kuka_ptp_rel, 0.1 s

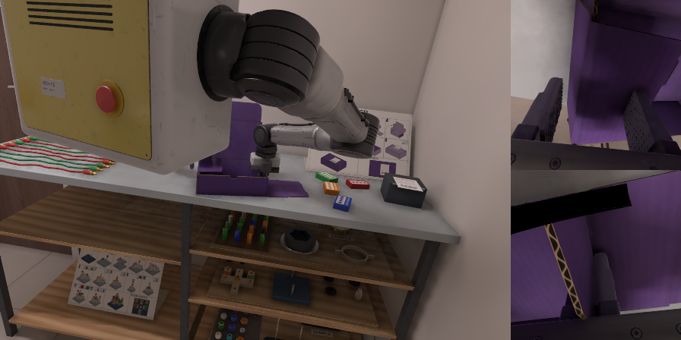R joints 66 20 -92 83 68 -77 35, 531 -51 17, 2 1 -100, 53 -85 0, 3. L joints 78 41 -105 121 64 -64 118, 418 121 84, 11 -18 -98, 52 -83 21, 63. Torso joints 488. Base. Camera -369 -392 415, 87 36 -34, 41 -90 10

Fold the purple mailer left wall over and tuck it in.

R: GRIP(3.5)
L: PTP_REL {A1 -0.05, A2 -0.88, A3 -0.07, A4 -0.96, A5 0.73, A6 -0.48, A7 -0.24}
L: GRIP(62.6)
